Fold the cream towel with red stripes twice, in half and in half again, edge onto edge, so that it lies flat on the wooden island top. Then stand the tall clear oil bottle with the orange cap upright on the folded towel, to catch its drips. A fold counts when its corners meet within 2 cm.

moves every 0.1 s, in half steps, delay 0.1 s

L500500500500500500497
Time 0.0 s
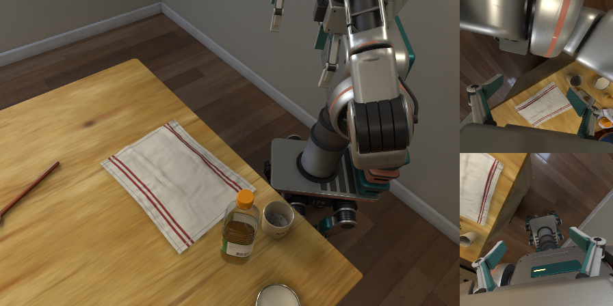C551 R542627484500600500510500600144e568578562 L566626426500600500491500400144e571599351

L494502494496496499500
L487504485490488496492
L478508468484478493500e524488498
L474512452482470493494e540486494
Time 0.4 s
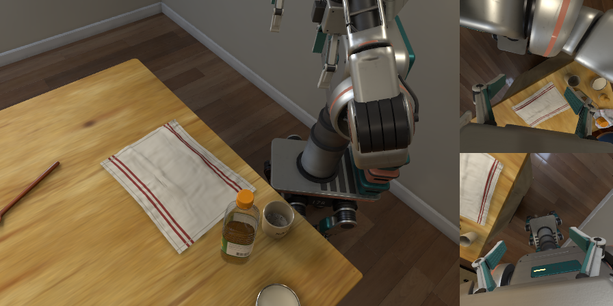C551 R542627484500600500510500600144e568578562 L564627424502600496496496400136e572598351

L478518437482464493500e558488484
L483524425482460496494e570494476
L493532412483458497500e584504468
L500538402486456500494e597514461
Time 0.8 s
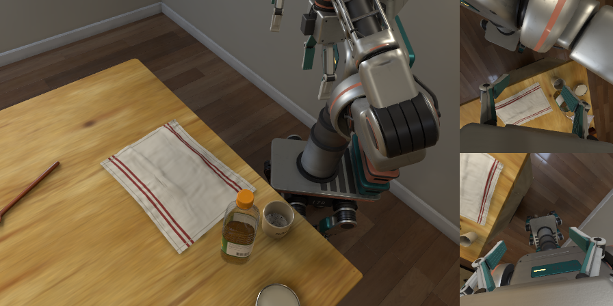C551 R542627484500600500510500600144e568578562 L561630412508599487518485403124e583597348

L509544394490456502500e608528455
L514548391493458504500e615542450
L520550394497460506493e607558451
L520550402500464508500e594570452
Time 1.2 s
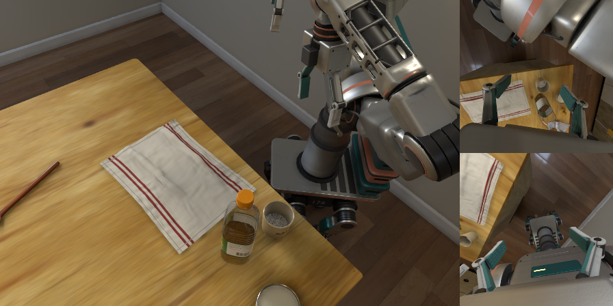C551 R542627484500600500510500600144e568578562 L563638395510598485541482411110e600604339

L519548412503466508493e584574456
L517546419504470510500e580574464
L516546426506472511500e583572472
L516546429506472511492e587568482
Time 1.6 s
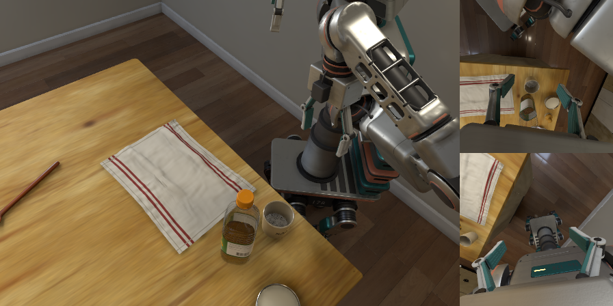C551 R542626484500600500510500600144e568578562 L566646381508599491558488419103e614617332

L513550432509472511500e592570489
L510554435513472513500e598570497
L506558439516470515492e598574503
L498562448521470518500e593576507
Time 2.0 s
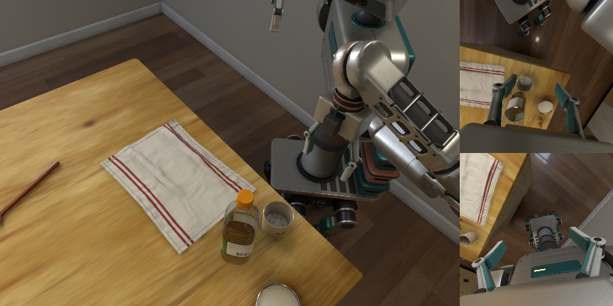C551 R542627484500600500510500600144e568578562 L568655370502600499571498429087e630629331

L487566465526472519490e579574510
L470568485529474519500e558574506
L452568512531478519491e525578497
L431562542531484519500
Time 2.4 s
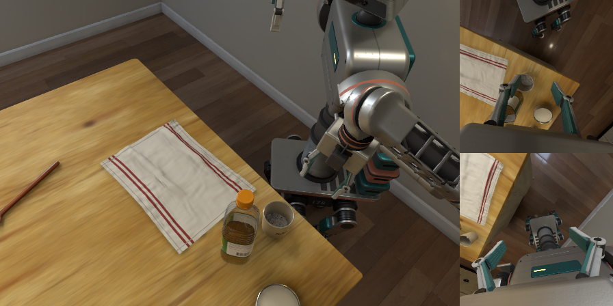C551 R542627484500600500510500600144e568578562 L564666366490598515580517442067e640642332

L416556566531490517492
L409546582528496514500
L406538590523500511497
L406532596518504507500e399522472
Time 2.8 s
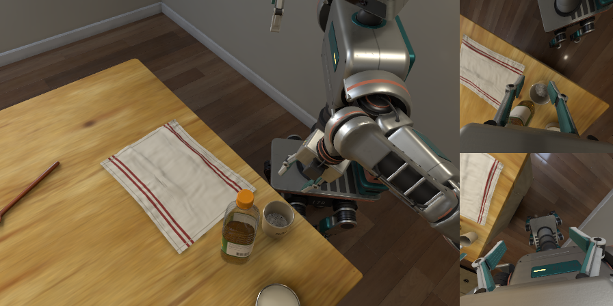C551 R542627484500600500510500600144e568578562 L550674378482594530580532450056e631651328

L407530599514508505500e381510476
L405528597510510504500
L404528593504514501500
L404532590499516499500
